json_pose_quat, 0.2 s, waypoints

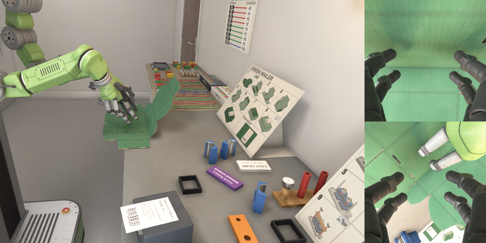R 493 -87 967, 45 37 -81, 36 76 55, 60, tips 18 -38 146, 18 38 147, -18 38 147, -18 -38 147. L 519 23 885, 55 0 -84, 0 100 0, 83, tips 19 49 147, 18 -50 147, -18 -48 147, -18 48 147. Base. Camera 521 -1063 1353, 19 89 -41, 98 -18 7
{"right": {"position": [0.493, -0.087, 0.967], "rotation": [0.178, 0.244, 0.920, 0.250], "gripper": 0.060, "thumb": [0.018, -0.038, 0.146], "index": [0.018, 0.038, 0.147], "middle": [-0.018, 0.038, 0.147], "ring": [-0.018, -0.038, 0.147]}, "left": {"position": [0.519, 0.023, 0.885], "rotation": [0.285, 0.000, 0.959, 0.000], "gripper": 0.083, "thumb": [0.019, 0.049, 0.147], "index": [0.018, -0.050, 0.147], "middle": [-0.018, -0.048, 0.147], "ring": [-0.018, 0.048, 0.147]}, "base": [0.000, 0.000, 0.000]}

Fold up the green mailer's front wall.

{"right": {"position": [0.471, -0.067, 0.942], "rotation": [0.147, 0.452, 0.858, 0.194], "gripper": 0.059, "thumb": [0.018, -0.037, 0.147]}, "left": {"position": [0.533, 0.040, 0.883], "rotation": [0.082, -0.011, 0.997, -0.001], "gripper": 0.081, "thumb": [0.019, 0.048, 0.146], "index": [0.018, -0.049, 0.147], "middle": [-0.018, -0.047, 0.147], "ring": [-0.018, 0.047, 0.147]}}
